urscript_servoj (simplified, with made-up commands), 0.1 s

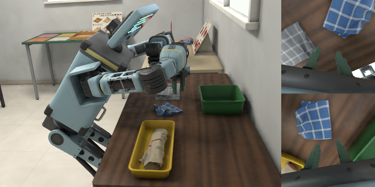R joints 138 31 -85 106 105 -97 -56, 474 -105 124, -2 3 -100, 74 67 1, 40. L joints 139 16 -85 121 104 -91 61, 357 13 100, 4 -1 -100, -70 -71 -3, 40. Torso joints 276. Base. Camera 477 -1510 645, -13 93 -35, 99 11 -6
right: servoj([2.4073, 0.5474, -1.4793, 1.8514, 1.8376, -1.6873, -0.9743])
right: rq_move(163)
left: servoj([2.4327, 0.2866, -1.4778, 2.1147, 1.8168, -1.5908, 1.0593])
left: rq_move(163)
set_torso([0.276])
set_base([0.000, 0.000, 0.0000])

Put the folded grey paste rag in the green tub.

right: servoj([2.3840, 0.4503, -1.4687, 1.8036, 1.8170, -1.6861, -1.0840])
left: servoj([2.4346, 0.3401, -1.4921, 2.1557, 1.8161, -1.5863, 1.1841])
